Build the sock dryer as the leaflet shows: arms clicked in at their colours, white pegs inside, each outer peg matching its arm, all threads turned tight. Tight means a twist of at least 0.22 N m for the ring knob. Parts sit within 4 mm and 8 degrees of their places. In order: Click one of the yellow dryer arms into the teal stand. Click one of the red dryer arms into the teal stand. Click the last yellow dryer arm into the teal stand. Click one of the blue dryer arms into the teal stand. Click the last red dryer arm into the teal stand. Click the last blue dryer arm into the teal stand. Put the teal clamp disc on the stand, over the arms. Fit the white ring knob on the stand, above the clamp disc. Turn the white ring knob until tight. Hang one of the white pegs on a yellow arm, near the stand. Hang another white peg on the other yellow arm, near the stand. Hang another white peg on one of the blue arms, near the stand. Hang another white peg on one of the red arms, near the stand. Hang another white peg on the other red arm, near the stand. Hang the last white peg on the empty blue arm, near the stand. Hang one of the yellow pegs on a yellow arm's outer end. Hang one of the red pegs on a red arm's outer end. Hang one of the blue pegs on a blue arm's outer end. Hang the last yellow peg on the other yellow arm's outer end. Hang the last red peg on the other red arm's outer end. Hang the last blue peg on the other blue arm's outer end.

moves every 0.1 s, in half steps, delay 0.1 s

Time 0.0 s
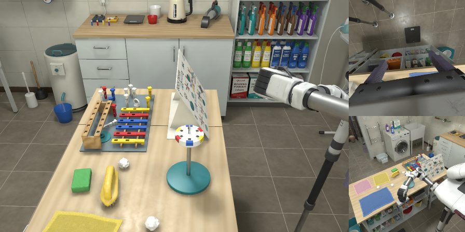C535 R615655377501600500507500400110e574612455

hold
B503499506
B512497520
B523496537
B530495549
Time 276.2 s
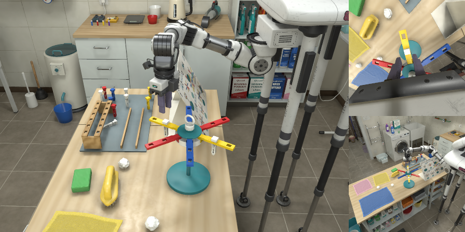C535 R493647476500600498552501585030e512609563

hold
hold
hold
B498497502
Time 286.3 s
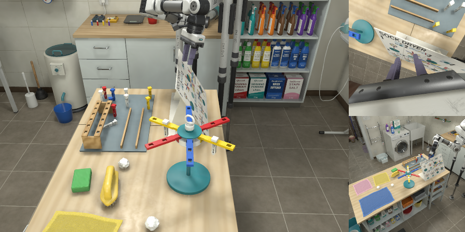C535 R512642557479597486448501586034e471603636

R398548503490496517500
R402554503488496519500
R406562502488496521500e459528545
R410568502488496519500e454556537
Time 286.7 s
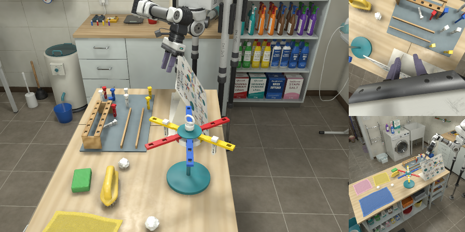C535 R489652557467592478446501584034e460607646

R414570501488496519500e456560537
R418574501488496519500
R422576500488496517500
R422576502488496517500
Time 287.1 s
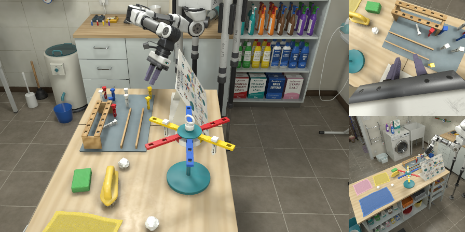C535 R470667558455584469443500582034e451618654

R422578502488496517500
R424580502488496515500
R424578502488496515500e485528528
R426578502490496515500
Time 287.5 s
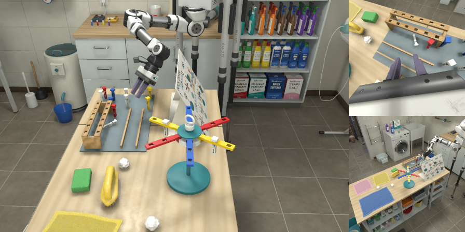C535 R456682558447575461441500581034e446626662

R432572501490496515500
R444566500489496513500
R466550500
R486534501
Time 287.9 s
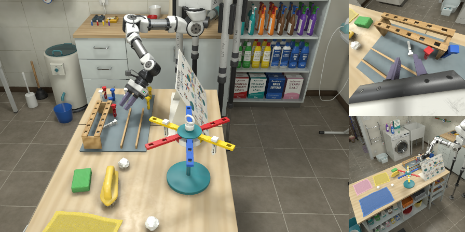C535 R439700558440565453438500578034e443635666

R496516500
hold
hold
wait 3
R502500502
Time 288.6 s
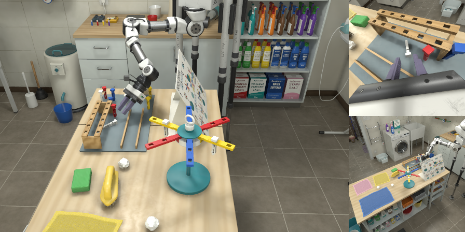C535 R437705558440564452438500578034e443638667

hold
R500500500
hold
hold
R493506495
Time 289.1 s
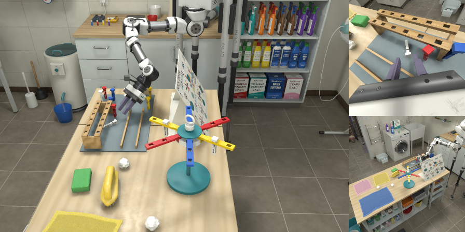C535 R437705558440564452438500578034e443638667

R485514490
R476524484500502500500e503512488
R470530481e504514483
R476532484
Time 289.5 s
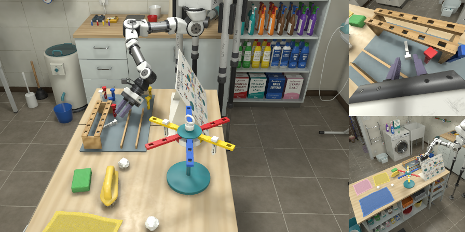C535 R434709556439564453439500579034e443640665

R485532492498500500500
R496528496
R498522500500500500466
R500512500
